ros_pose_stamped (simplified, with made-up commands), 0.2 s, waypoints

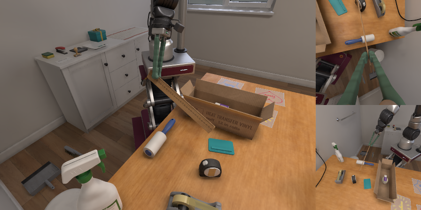R 479 -114 280, 34 -22 -91, 67 -62 40, 2. Camera 1033 -213 562, -78 14 -60, 20 98 -4
pose: {position: {x: 0.4790, y: -0.1136, z: 0.2800}, orientation: {x: 0.893, y: 0.400, z: 0.114, w: 0.175}}
gripper: {position: 0.0017}

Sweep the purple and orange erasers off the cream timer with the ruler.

pose: {position: {x: 0.4529, y: -0.0626, z: 0.3146}, orientation: {x: 0.908, y: 0.401, z: 0.053, w: 0.112}}
gripper: {position: 0.0000}
